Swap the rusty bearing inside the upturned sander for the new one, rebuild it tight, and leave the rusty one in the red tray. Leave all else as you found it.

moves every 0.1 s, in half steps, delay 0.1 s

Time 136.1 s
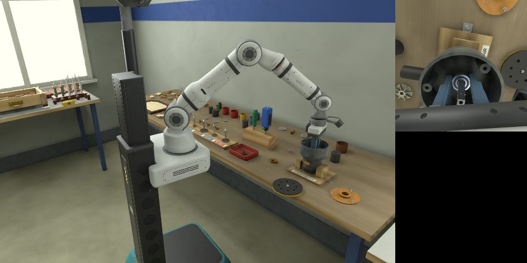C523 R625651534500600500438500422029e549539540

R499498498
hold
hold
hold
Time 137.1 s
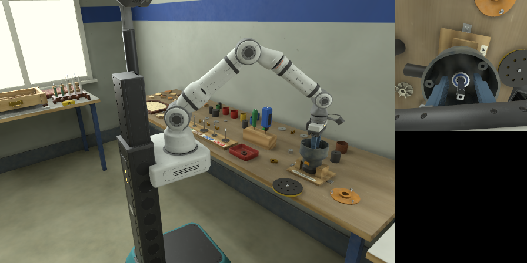C523 R625645533499600500438499421043e545535540

R504420518500490500500
R510446539501480502500
R517478572501464502500
R524504596500448500500
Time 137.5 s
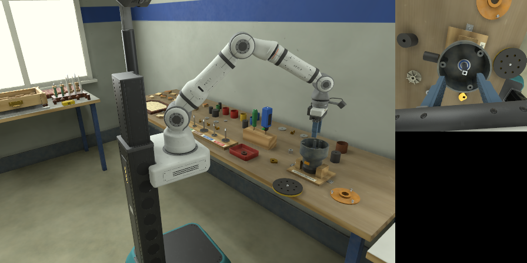C523 R627630539499600500447500415063e543533545

R524526602500438500500
R523542594502434499500
R521554582502432499500
R518560574502432499500
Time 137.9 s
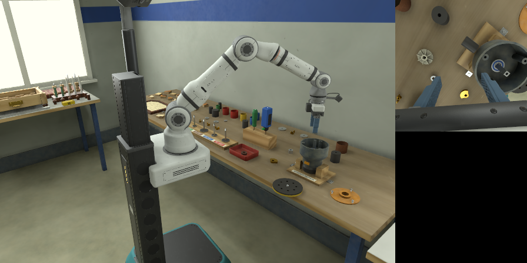C523 R632637560499600500491500400069e549539554

R516564569499432498500
R517566564499432498500
R516568562502430499500
R515570560502432499500
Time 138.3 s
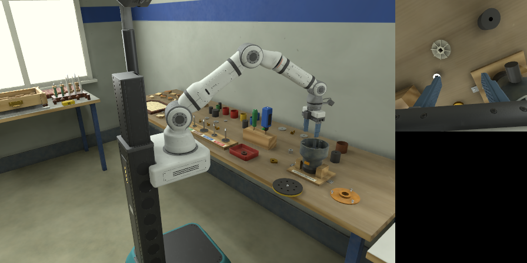C523 R635651575500600500541500409069e555549562

R514568557499438498500
R511566549499446498500
R507558531500464500500
R505546513502484499500
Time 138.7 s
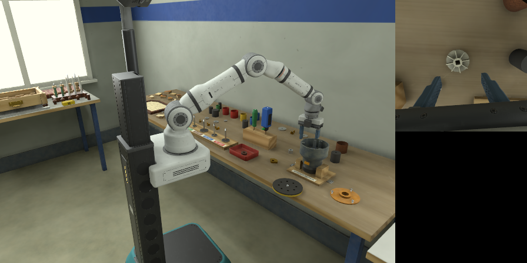C523 R638666586500600500576500435069e561560568

R501524502
hold
R500500500500500500500
R500500500
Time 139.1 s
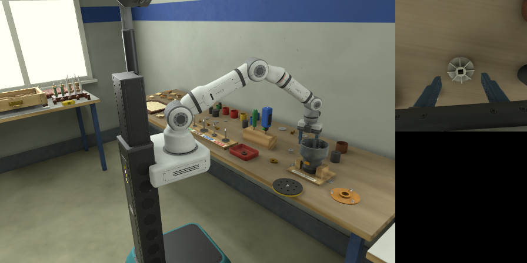C523 R638670587500600500579500438069e561562568

R500504500
R501518502
R504538505
R504548505
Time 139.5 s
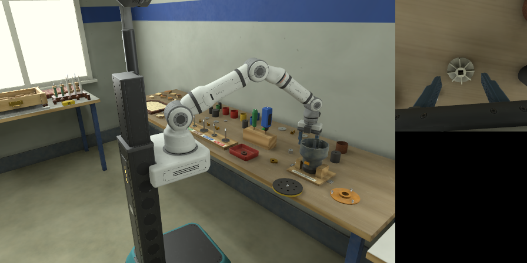C523 R639673587500600500579500438069e563565569

R501546502
R497528499
hold
R500500500
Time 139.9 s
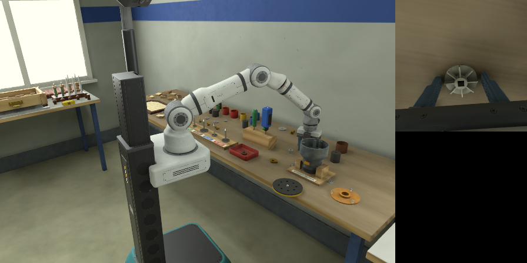C523 R639681587500600500579500438069e564569569

R500500500500500500460
R500500500500500500460
R500500500500500500460
R500500500500500500460
R500500500500500500460
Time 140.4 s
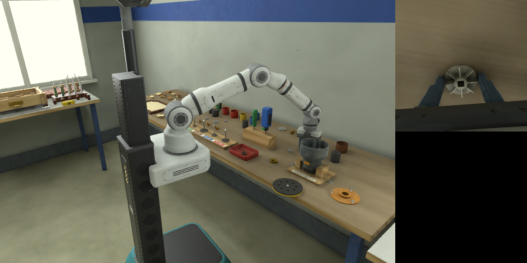C523 R639681587500600500579500438057e564569569

R500500500500500500490
R500500500500500500490
R500500500500500500490
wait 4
R500480500
R500458500
R499448498
